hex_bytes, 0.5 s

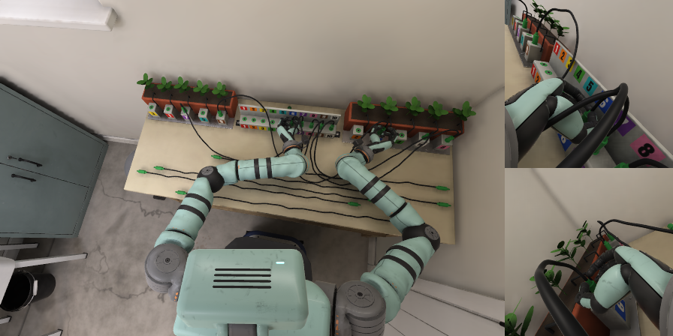R 373 840 379, 26 11 96, 97 2 -26, 6, tips 15 26 90, 15 53 92, 5 36 62. L 62 865 435, 48 31 82, 87 -8 -48, 0, tips 15 -30 90, 16 -44 91, 6 -38 53. Base. Camera 940, -10 96 28, 99 10 0

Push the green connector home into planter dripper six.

7F6800818800800800F527FF82A7FE7FF7DA8038008008007C27E6816800800800FED8008008008008008008008017F3800800800
